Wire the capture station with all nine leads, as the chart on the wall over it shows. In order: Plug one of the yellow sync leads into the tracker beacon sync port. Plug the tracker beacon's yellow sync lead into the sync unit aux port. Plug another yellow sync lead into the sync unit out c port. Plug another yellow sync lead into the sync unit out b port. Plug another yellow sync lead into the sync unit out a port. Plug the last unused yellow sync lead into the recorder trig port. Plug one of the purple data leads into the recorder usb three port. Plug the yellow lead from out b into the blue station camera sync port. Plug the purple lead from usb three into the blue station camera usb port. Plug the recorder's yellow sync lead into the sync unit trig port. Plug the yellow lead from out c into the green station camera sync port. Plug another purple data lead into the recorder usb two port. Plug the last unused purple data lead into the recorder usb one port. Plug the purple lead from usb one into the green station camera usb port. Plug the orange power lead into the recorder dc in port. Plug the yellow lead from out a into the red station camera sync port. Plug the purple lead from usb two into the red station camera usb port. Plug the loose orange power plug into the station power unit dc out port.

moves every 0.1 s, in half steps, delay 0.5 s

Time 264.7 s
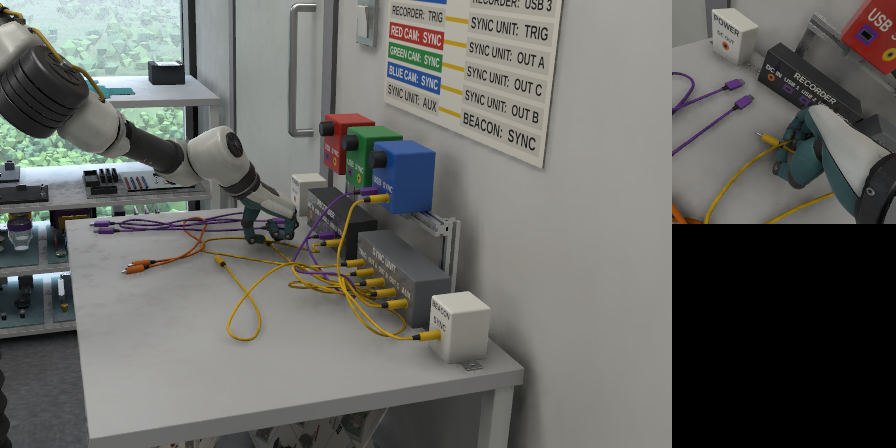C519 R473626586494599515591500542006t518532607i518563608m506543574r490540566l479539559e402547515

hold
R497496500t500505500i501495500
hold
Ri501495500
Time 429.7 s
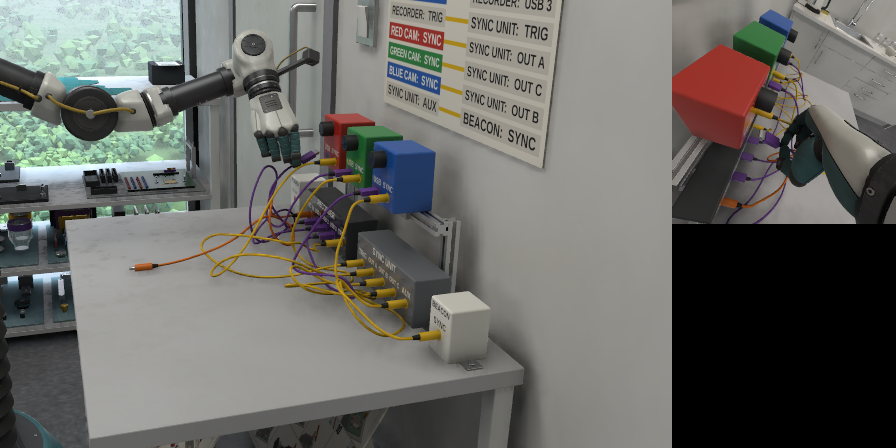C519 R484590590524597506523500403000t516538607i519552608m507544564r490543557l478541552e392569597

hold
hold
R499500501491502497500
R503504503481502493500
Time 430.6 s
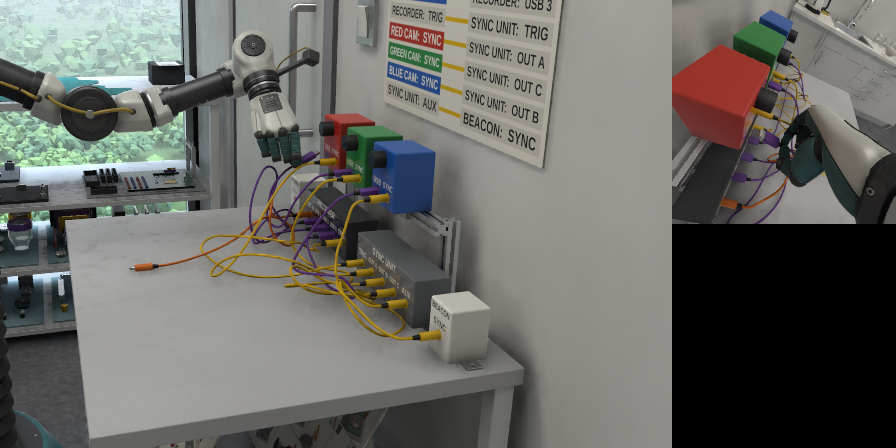C519 R485591590525597502522497403000t516538607i519553608m507545563r490543556l478542551e391569598

hold
R497496500
hold
hold
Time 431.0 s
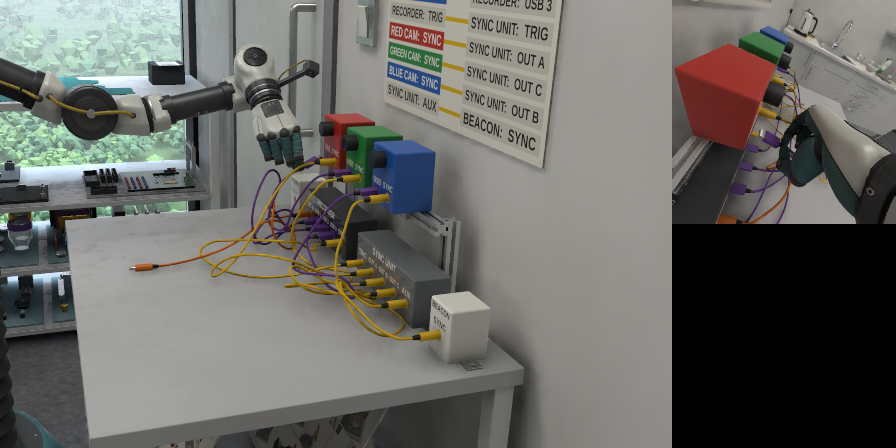C519 R486592590529595490521484404000t516538607i519553608m507545563r490543556l478542551e390569600

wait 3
R500496500496498499500
R501496501493496499500
R503496503494496497500
R503494503
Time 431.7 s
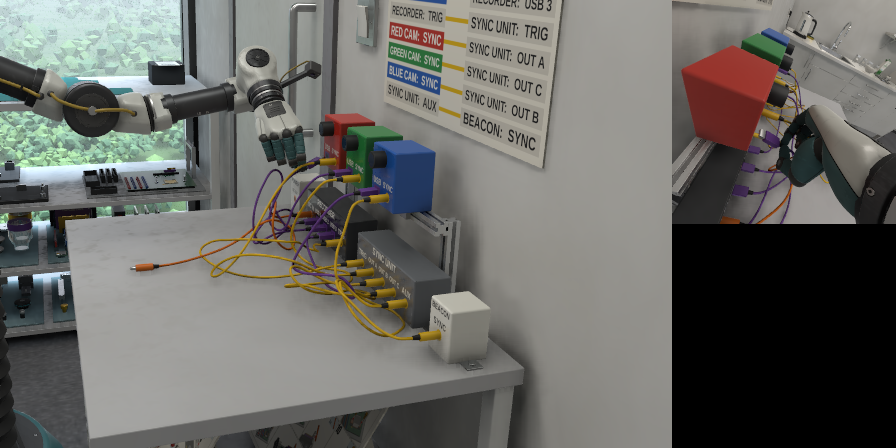C519 R487592590529595490521483404000t516538607i519553608m507545563r490543556l478542551e391568601

R503494503
R504492504
R502490504
R499486504t503508496i502493496r499500499
R496484504t503509495i502491495
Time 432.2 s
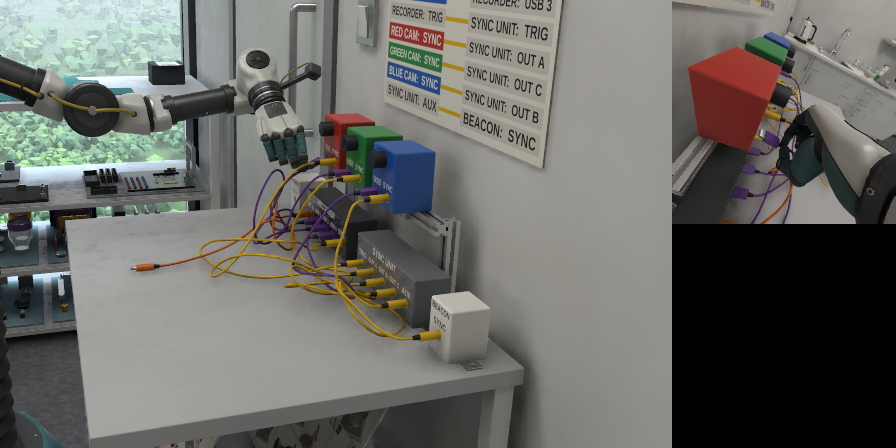C519 R488592590530594487522480405000t516538607i519553608m507545563r490543556l478542551e391568601

R496482504t503511494i502490494
R496482504t503512493i501489493
R496482504t504514492i503487492
R496482504t504515490i503486490
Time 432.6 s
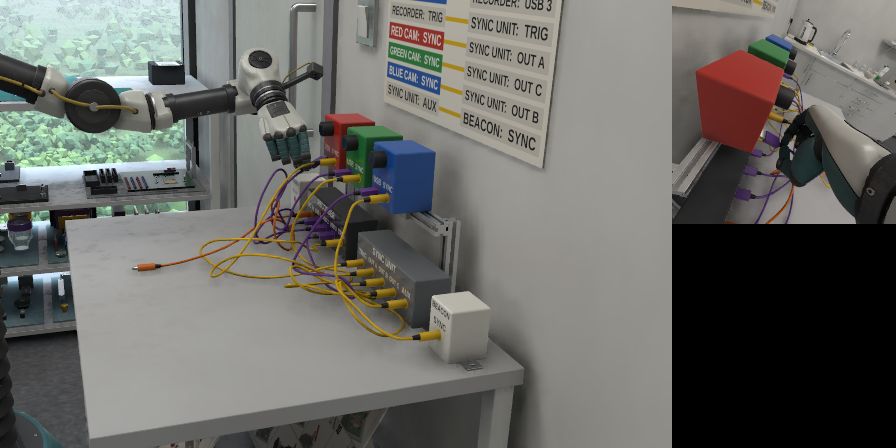C519 R489592591530594487522480405000t516538607i519553608m507545563r490543556l478542551e391566602

R496482504
R497480506t504516490
R497480509
hold
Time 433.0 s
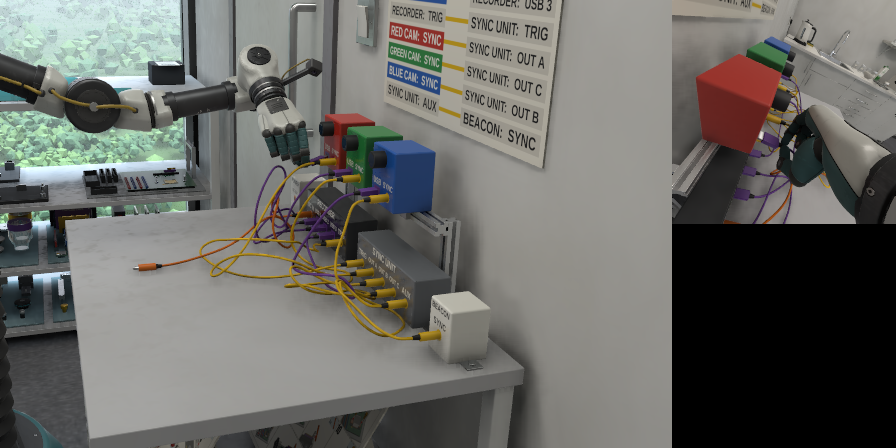C519 R488590591530594487522480405000t515538607i519553608m507545563r489543556l478542551e391566602

R500488508
hold
R502492504
hold
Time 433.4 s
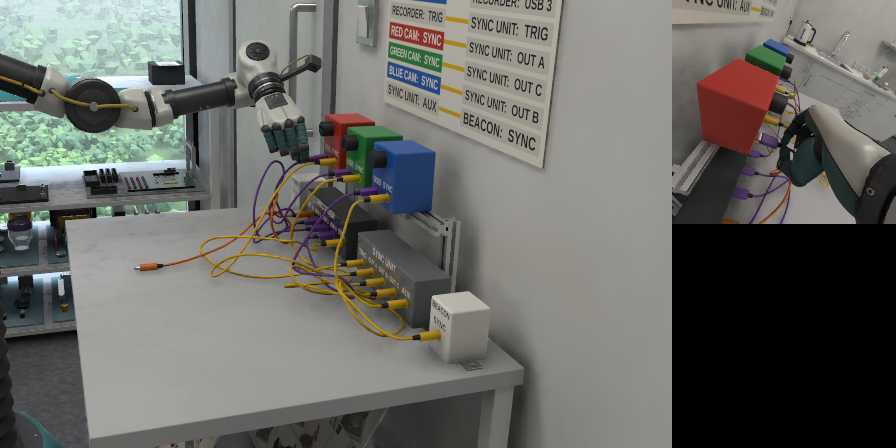C519 R488588591530594487522479405000t515538607i519552609m507545563r489543556l478542551e391566602

hold
hold
Rt504513492i502488492
Rt504510494i502490494
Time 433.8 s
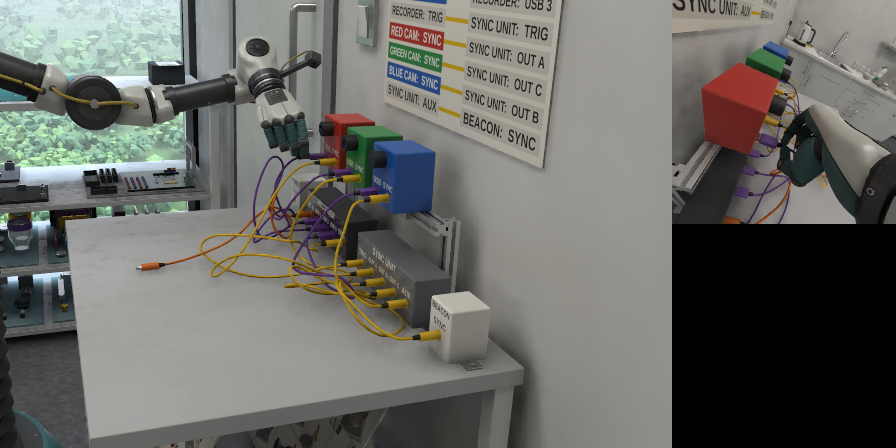C519 R488587592530594487522480405000t515539607i519553609m507545563r489543556l478542551e392565603

R503496503t504509495i501492495
Rt504507496i501493496
R506496503i501494497
R506496503t504506497i501495497
R506498503t504505497m500500501r500500501
R507498504m500500502l501499501
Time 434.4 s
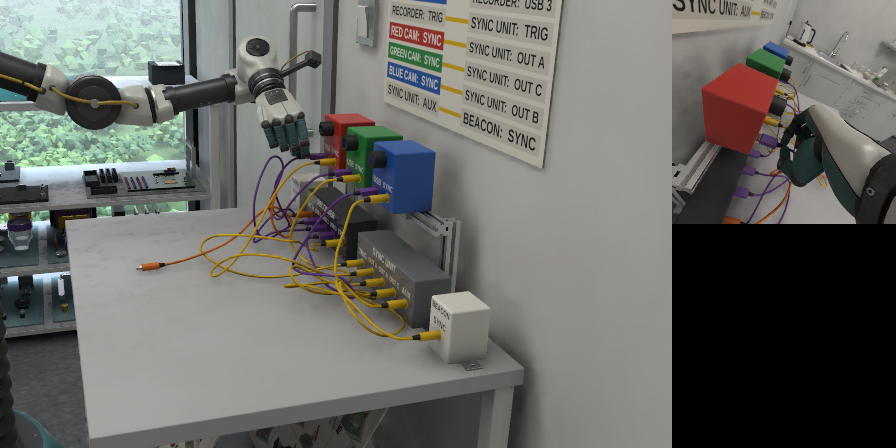C519 R488587592530594487522480405000t514538607i519552609m507545563r489543556l478542551e392565603

R506498503t503505498i501495497r500499502l501499502
R504496501m500499502
Rm500499502r500499502
Rl501500501
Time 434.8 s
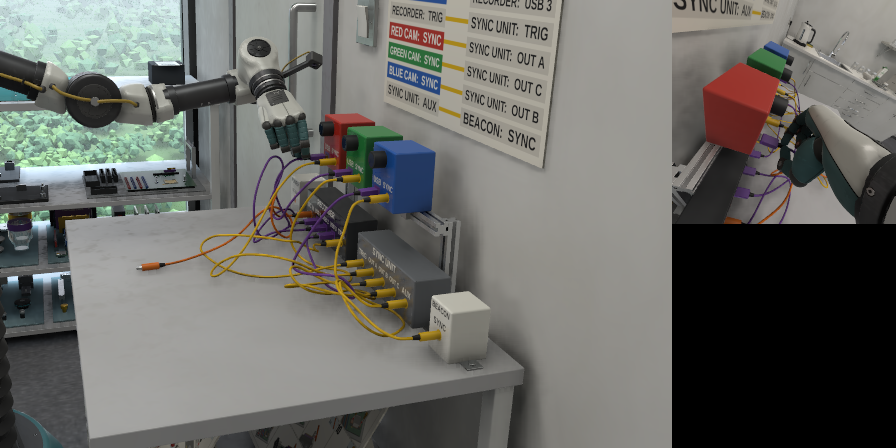C519 R488587592530594487522479405000t514538607i519553609m507545563r489543556l478542551e392564603

Rt503505498m500500502
Rr500500501
Rl500499501
R503492506t503511494i502490493r500500501
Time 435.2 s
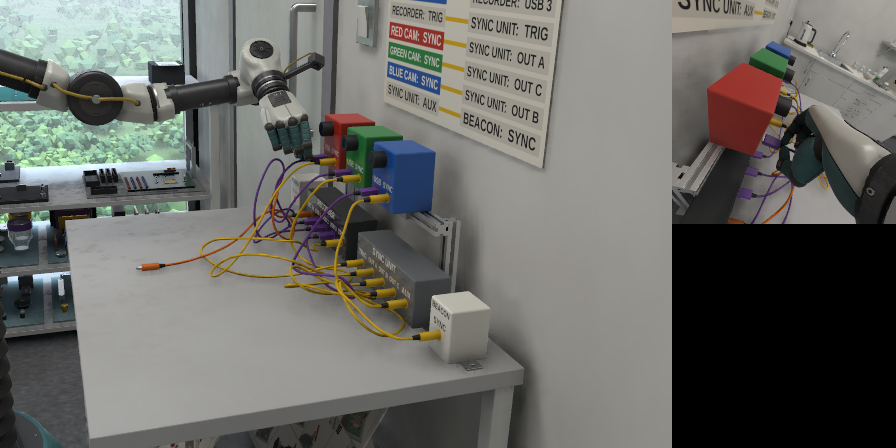C519 R490588592530594487522480405000t515538607i519554609m507544565r490542558l478541553e392563603

R506484511t505519488i504482487
R509482517t506527480i505475479m500500499r500501499l500501499
R510484521t506527479i504475478m500500497r500501498l501501498
R510490518i506475478r500501497
R512490517m500500497l500501498
R515490517m500501498r500501498
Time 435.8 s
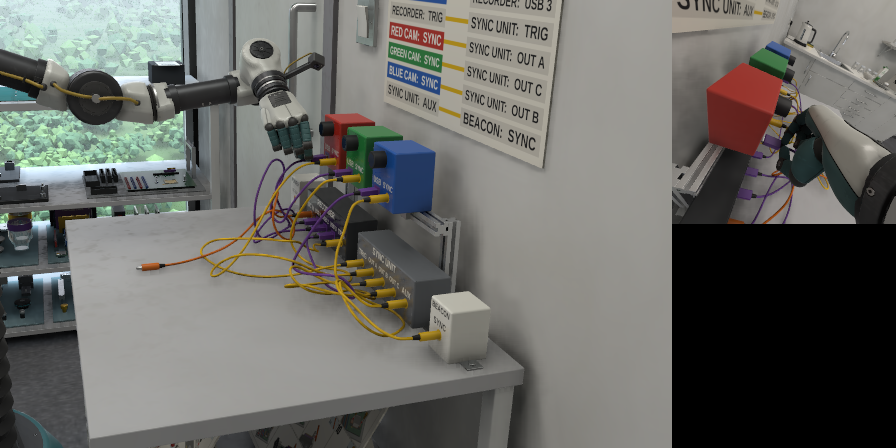C519 R489588592530594487522479405000t515538607i519554609m507544567r490541560l478540554e392563603

R519490518
R520490519
hold
R513492515
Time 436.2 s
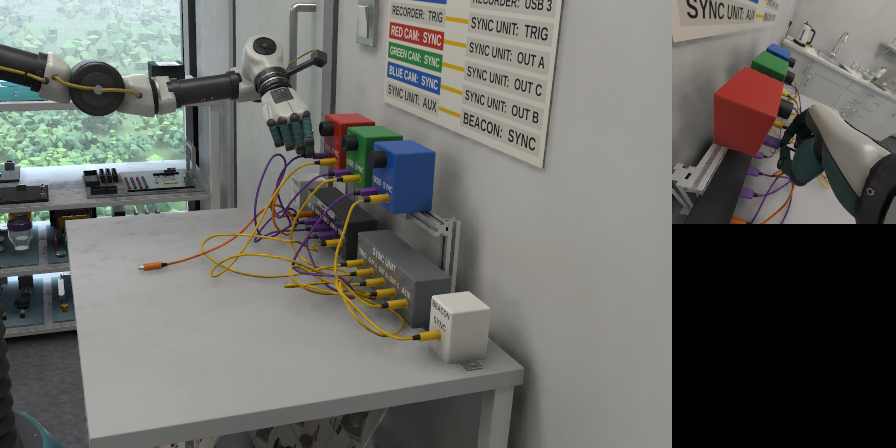C519 R490587593530595486522479405000t514539608i519555609m507544565r490542558l479541553e394558605

R503496508
R497498503t508525478i507472476r500500499
R493500502
R494498503500500500500
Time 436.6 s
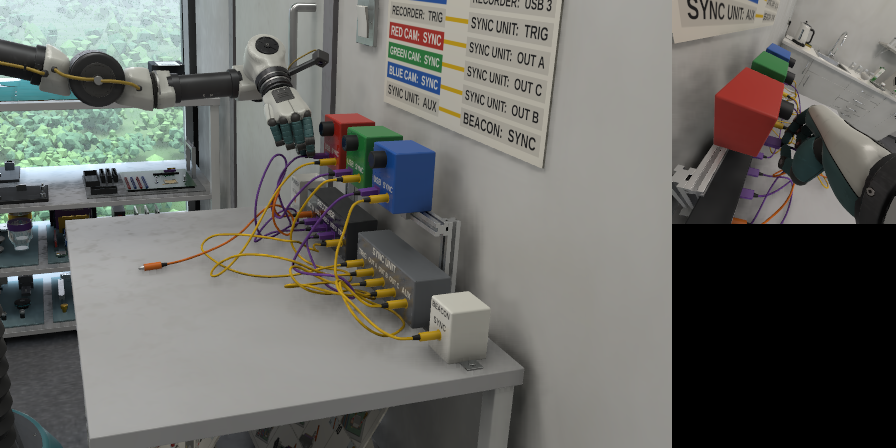C519 R490586593529595486521479405000t514541608i518556610m507545563r490543556l478542551e394554605

R497496506
hold
hold
hold
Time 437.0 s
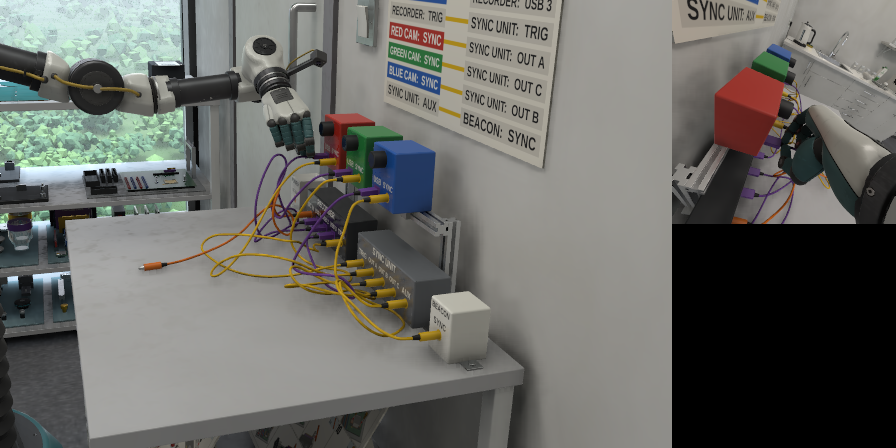C519 R490587594531594487522480405000t514541608i518556610m507545563r490543556l478542551e393561604

R502494504
R506492506
R507490507
R510490510
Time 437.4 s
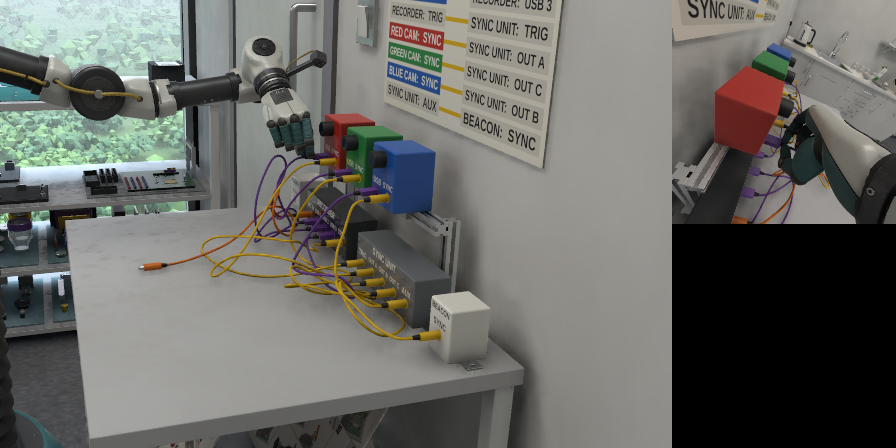C519 R490587594530594487522479405000t514541608i518556610m507545563r490543556l478542551e393561604

R512490511
R514490514
R517490517
R519490518
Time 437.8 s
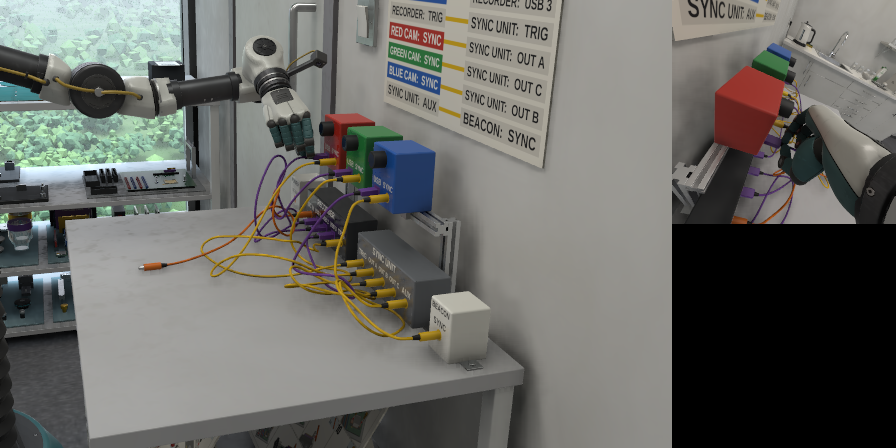C519 R490587594530594486522479405000t514541608i518556610m507545563r490543556l478542551e393559605

hold
hold
hold
R510492510
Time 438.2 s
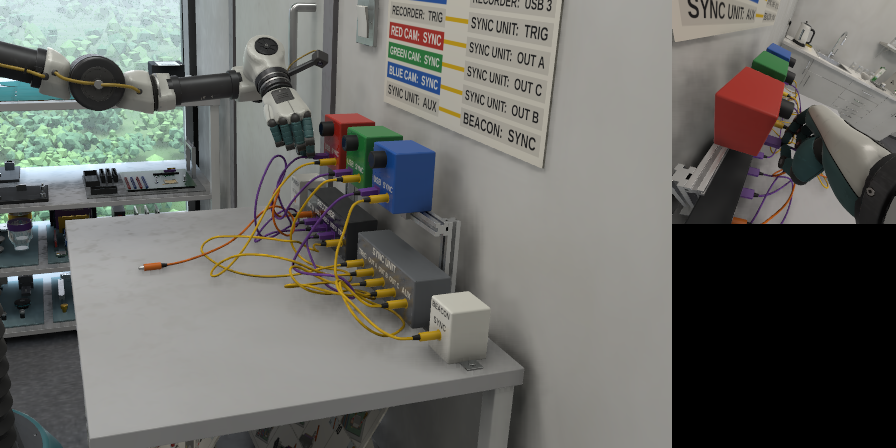C519 R490587593529595486521479404000t514541608i518556610m507545563r490543556l478542551e394555605

R503494503
R497496500
R494496500
hold
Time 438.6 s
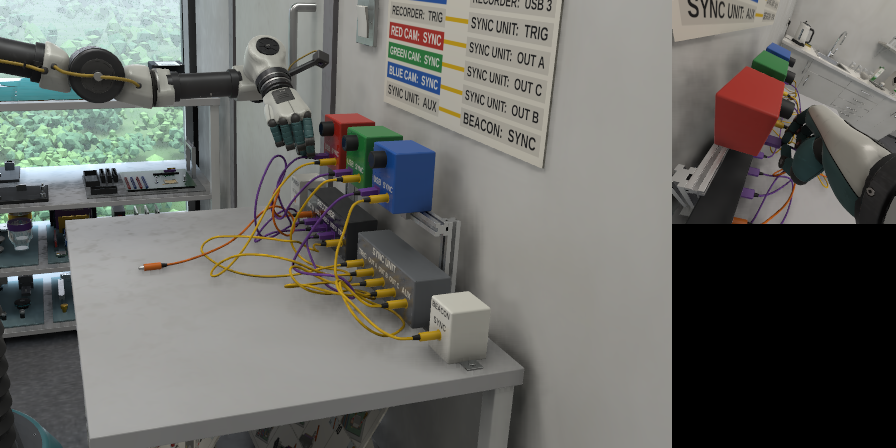C519 R491587594529595486521479404000t514542607i518556610m507545563r490543556l478542551e395554606

R499496504
hold
hold
hold
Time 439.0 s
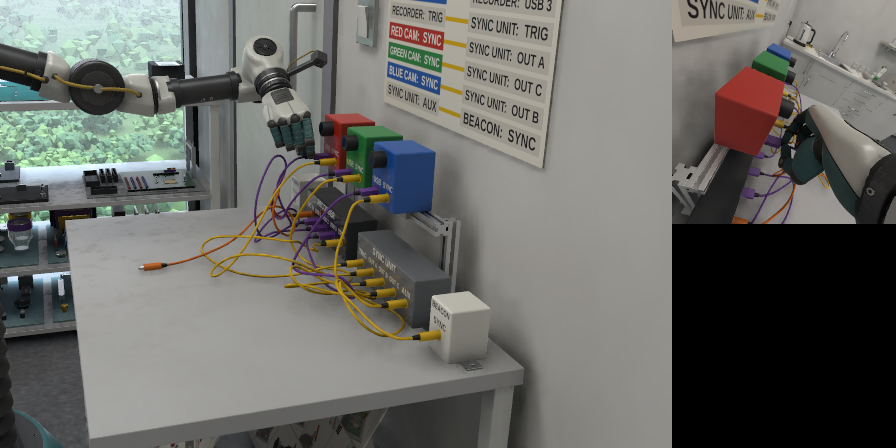C519 R490587594531594487522479405000t514541607i518556610m507545563r490543556l478542551e393561604

Rt507522481i506474479r500500501
Rt505511490i503485489m500499505r500498503l501498502
Rt504497498i501499496m500500506r500499505l501498506
Rt503492500i499505498m500498508r500498505l501498507
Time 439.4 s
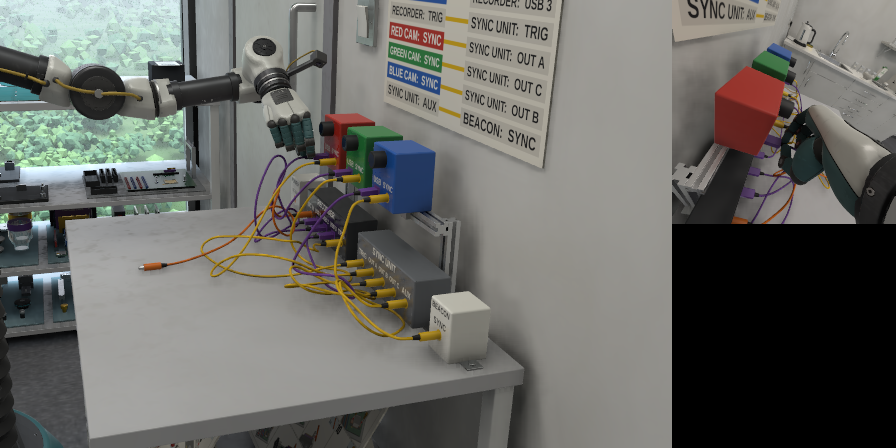C519 R490587594530594487522479405000t514541608i518556610m507545563r490543556l478542551e393561604

Rt503491501i499507499m499500507r500499504
Rt502492500i498506500r500500502
Rt503494500i500502500m500500502r500500502l500500502
Rt501500499m500500501r500500502l500500501
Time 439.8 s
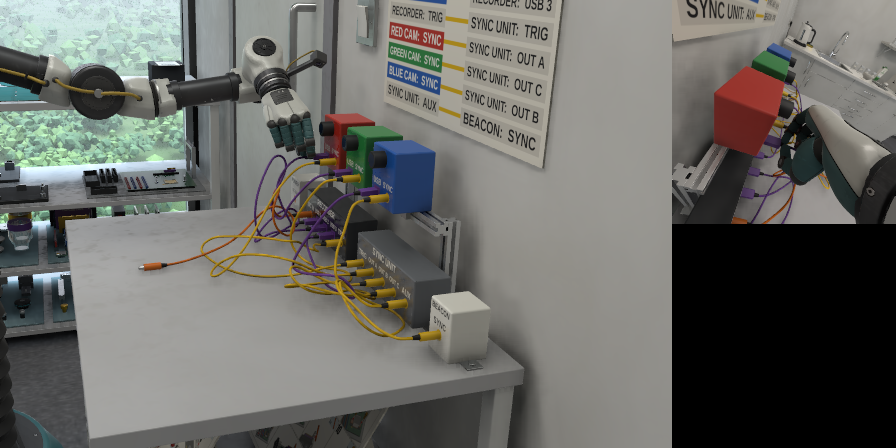C519 R490587593530594487522480405000t515540607i519555609m507544567r490541559l479540554e393561604

R493492499t499502500r500500502
R489486497i500499500r500500502
R480478495
R464468491
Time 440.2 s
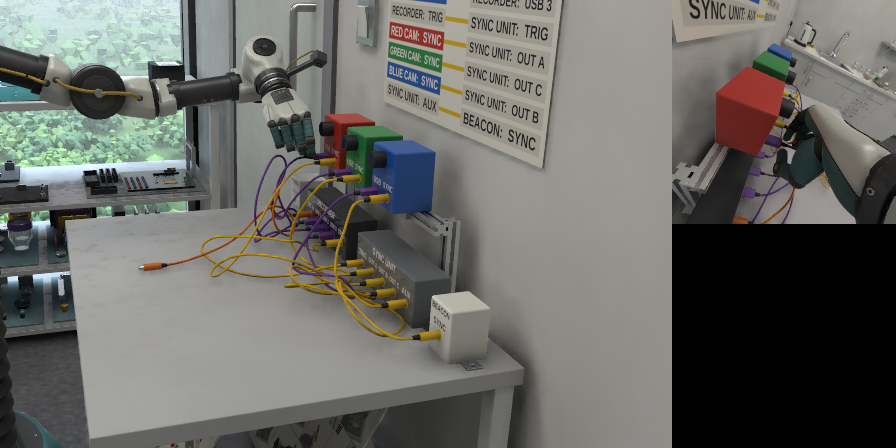C519 R491587594530594487522480405007t518531606i518562607m506544574r490541563l479539559e393560604

R453460486
R447460486
R457468487
R476482494
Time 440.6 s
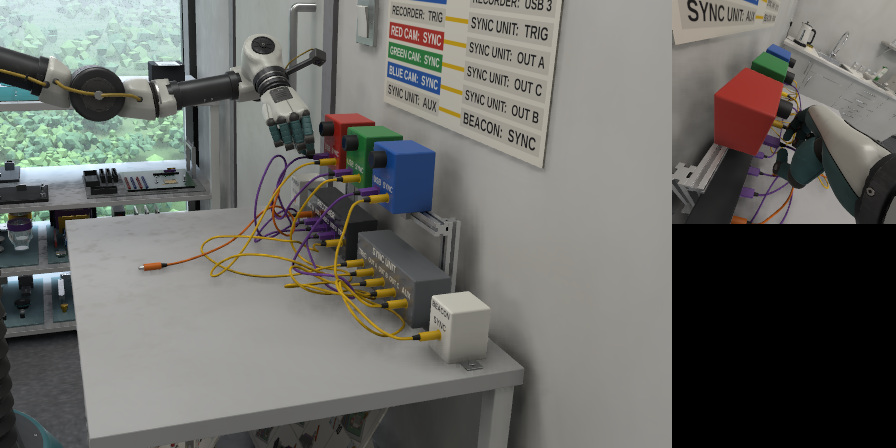C519 R490586594531594487522480405005t517532606i518562607m506544574r490541565l479539560e393561604

hold
hold
hold
hold
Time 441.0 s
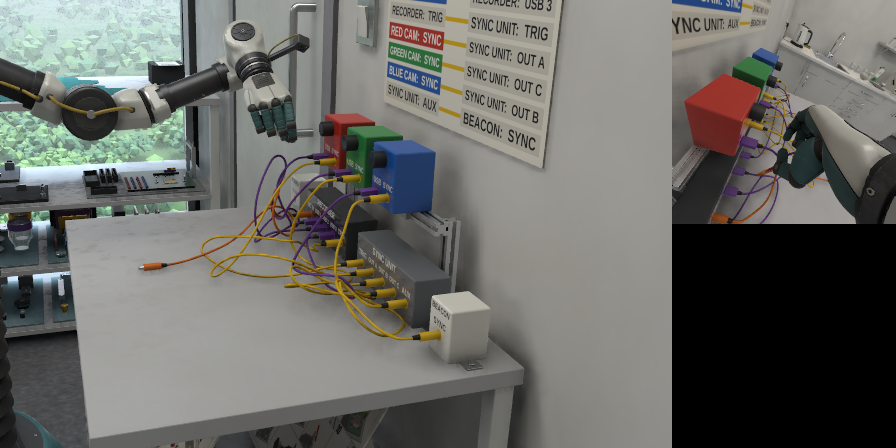C519 R481579591531594487522480405005t517533606i518561608m506544574r490541566l479539560e390570601

R494498494506492503500t500499500i499501500
R493502485510482507500
R491506475516468510500i500501500
R487508471516458512500
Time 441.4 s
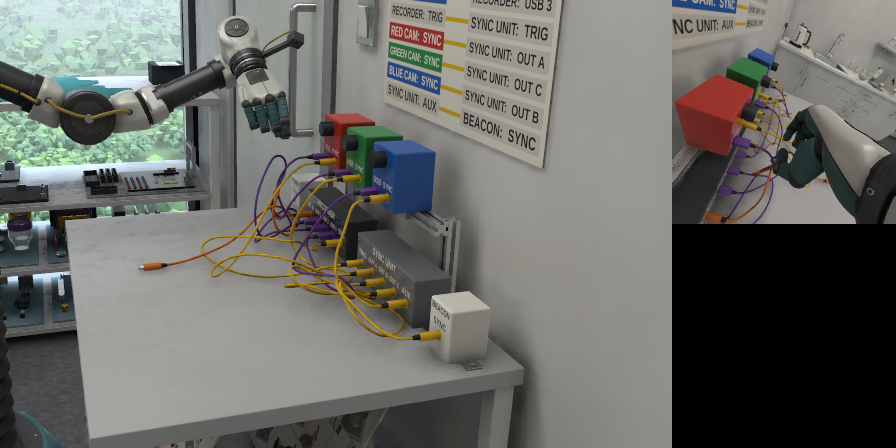C519 R480578590530594487522480405005t517533606i518561608m506544574r490541566l479539560e389571601

R481508471513444512500
R477508472507432513500
R474508478502426513500
R473508482497426511500
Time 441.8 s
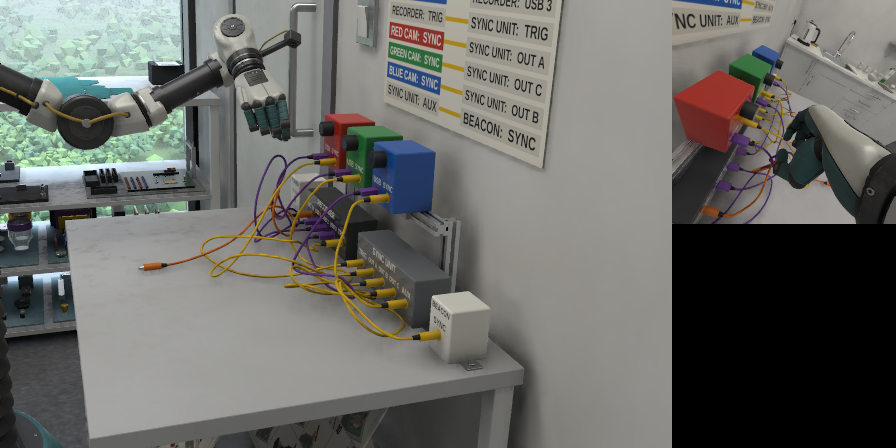C519 R479579589528596493530484406006t517532606i518562608m506544574r490541566l479539560e389573598

R473510485493426513500
R471512484490426513500
R470512485489426514500
R469514487489426514500
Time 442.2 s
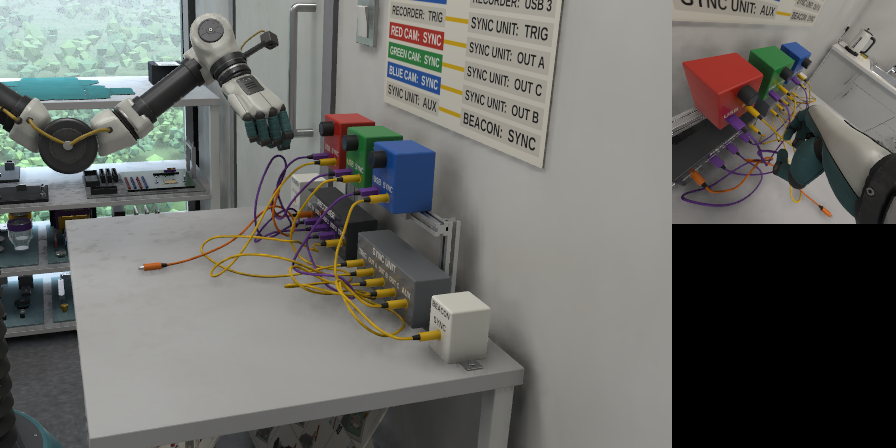C519 R476582583519598510566495425006t517532606i518562608m506544574r490541566l479539560e387581583

R470516488489426514500
R469520487490426516500
R466522484492426517500
R466524481495428517500
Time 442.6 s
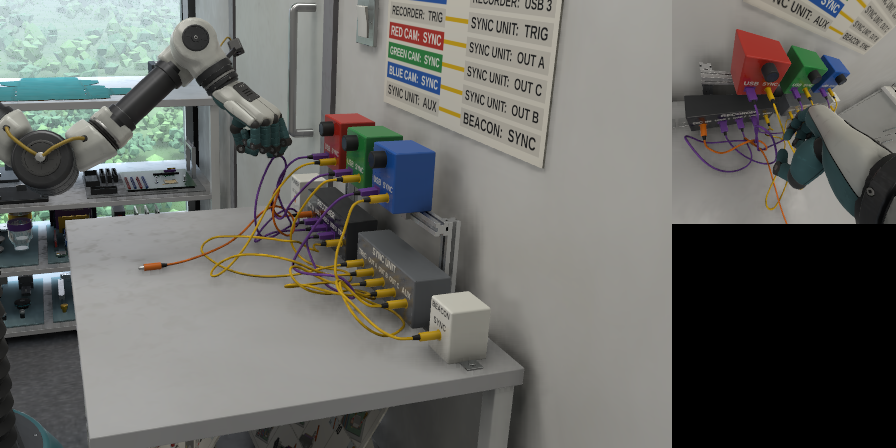C519 R470585580504599511594500466006t517532606i518563608m506544574r490541566l479539560e383584564

R463526478500428517500
R461526477503428517500
R457530473505426515500
R457532470509426514500
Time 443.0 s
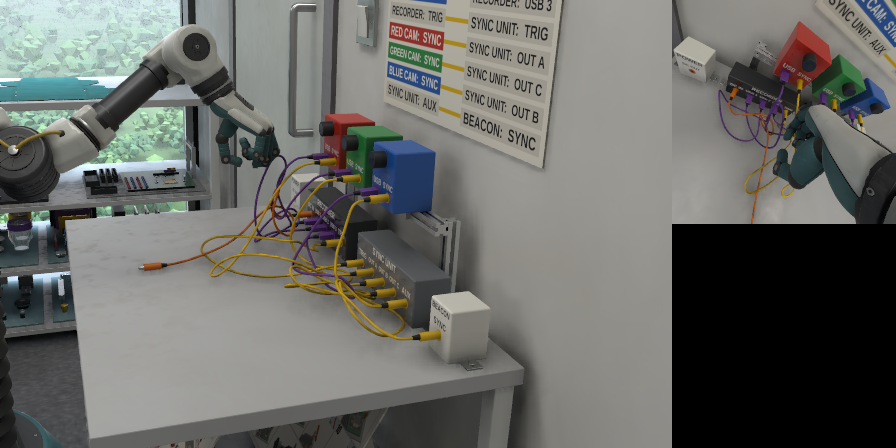C519 R463589577490600501598510516006t517532606i518563608m506544574r490541566l479539560e381580547

R455536469512426511500
R454538467514426508500
R451542464516426504500
R450544463517426502500
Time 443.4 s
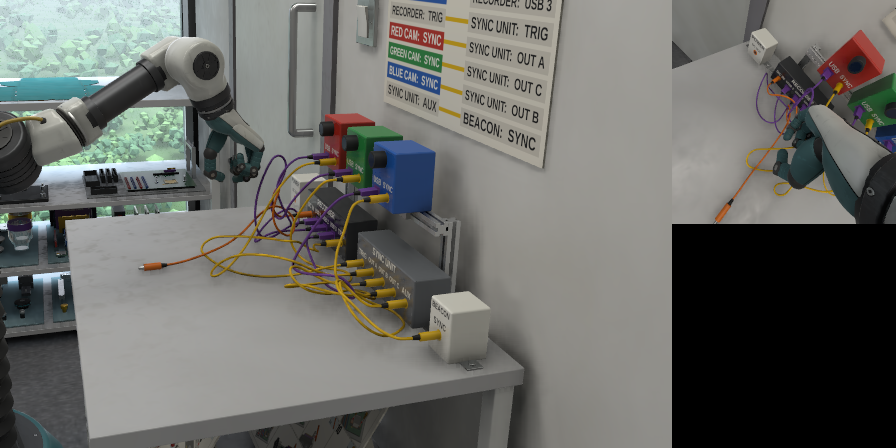C519 R456595572480598493576520561006t517532606i518563608m506544574r490541566l479539560e379573534

R448548459517426500500
R450550460517428497500
R454546464515438495500
R460540470514448497500
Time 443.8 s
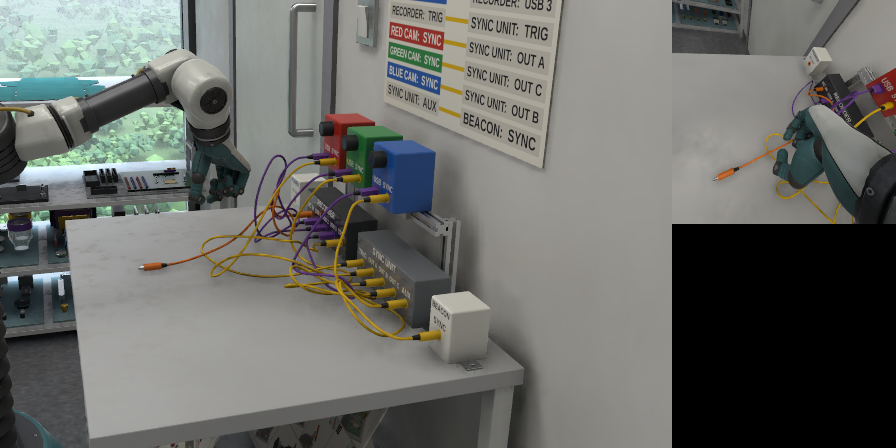C519 R446604565479597489529517594006t517532606i518563608m506544574r490541566l479539560e376567526

R470528479510462498500
R477520486507472498500
R487508493504484498500
hold
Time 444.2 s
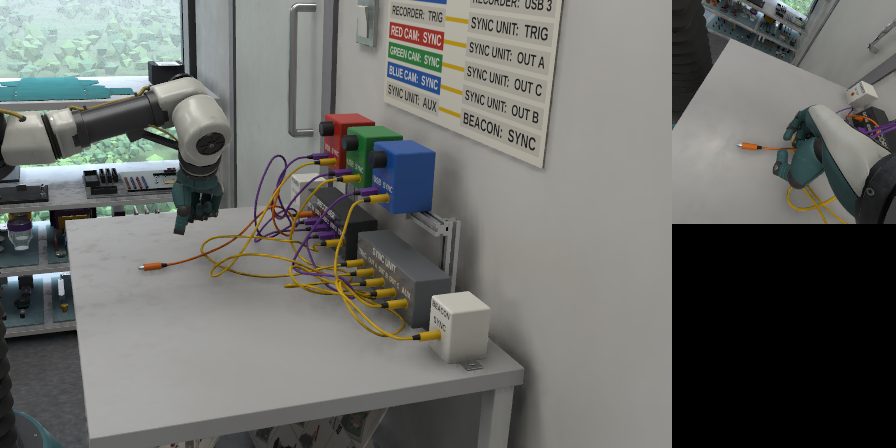C519 R438613558484598491486507599006t517532606i518563608m506544574r490541566l479539560e375567524

hold
R496496502
hold
hold
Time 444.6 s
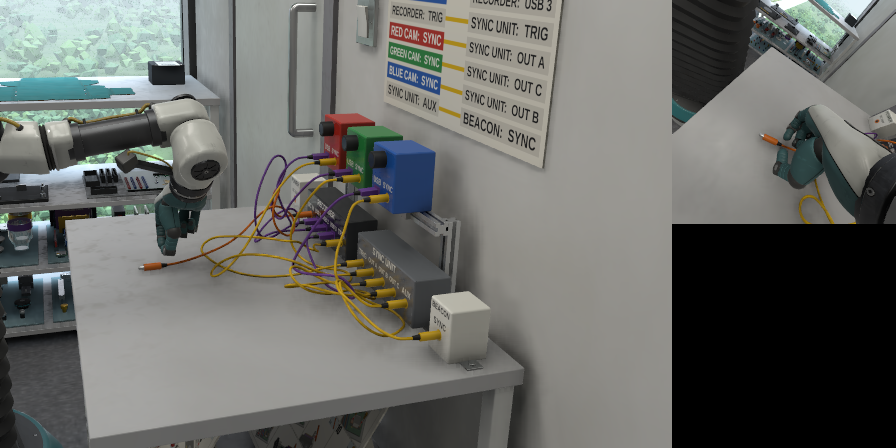C519 R433619554488599495462500592006t517532606i518563608m506544574r490541566l479539560e373568524

R497508509
R498518517
R499526524499498501500
R502524521
R500522514
R497518506
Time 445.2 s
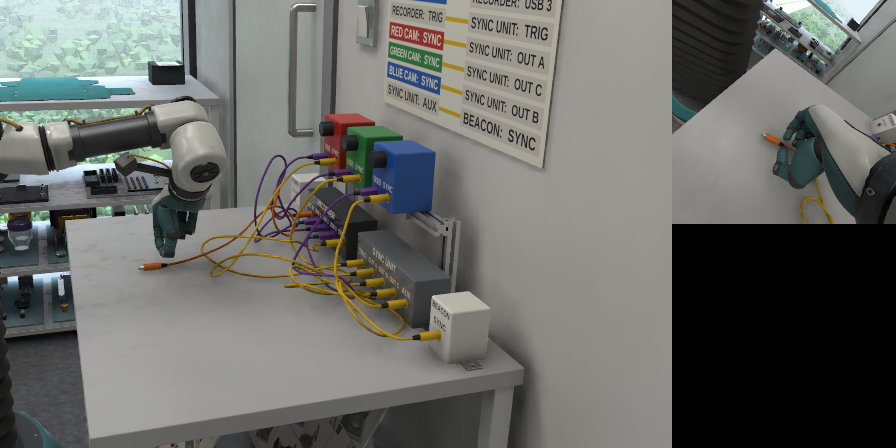C519 R433620554488599495461500592006t517532606i518563608m506544574r490541566l479539560e373569524

R496514502
R496510499
R497506500
R497504500
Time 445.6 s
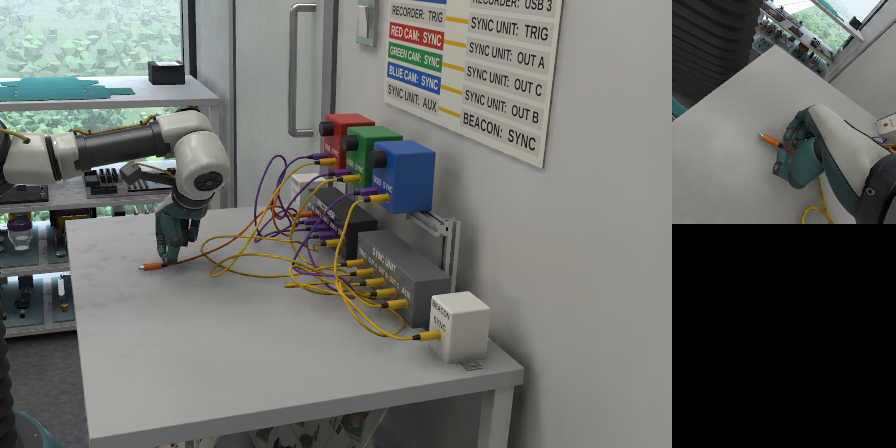C519 R433625558487599494461500592006t517532606i518563608m506544574r490541566l479539560e374574529

Rt500499501
hold
Ri499500501
hold
